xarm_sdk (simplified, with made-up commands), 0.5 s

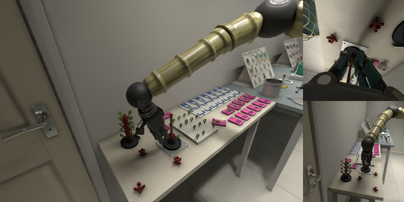R 766 175 95, -1 -35 -94, 100 -4 1, 19. Camera 400 473 506, 72 -52 -46, -61 -79 -7
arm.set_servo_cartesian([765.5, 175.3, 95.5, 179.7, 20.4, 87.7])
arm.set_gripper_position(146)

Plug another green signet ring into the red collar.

arm.set_servo_cartesian([769.8, 167.5, 87.9, 179.1, 20.3, 88.2])
arm.set_gripper_position(3)
